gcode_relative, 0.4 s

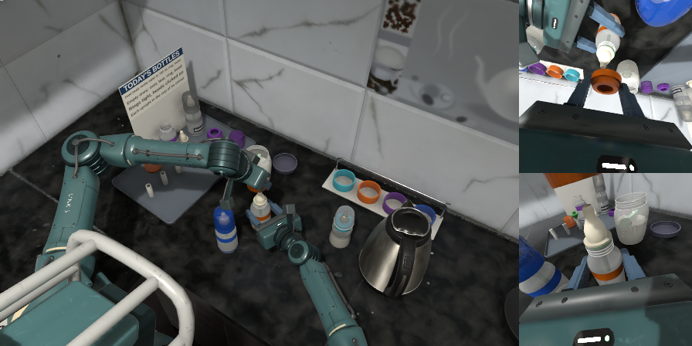R 544 214 69, 25 93 -26, 97 -25 0, 54. L 545 221 188, 50 7 -86, -16 99 -1, 51. Base. Camera 88 -248 998, 45 45 -77, 69 -72 -2

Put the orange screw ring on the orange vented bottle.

T1 G91 G1 X0.0 Y0.0 Z0.0 A0.0 B0.0 C0.0 S46.2
T2 G91 G1 X-1.8 Y-6.3 Z-41.8 A0.0 B0.0 C0.0 S43.4
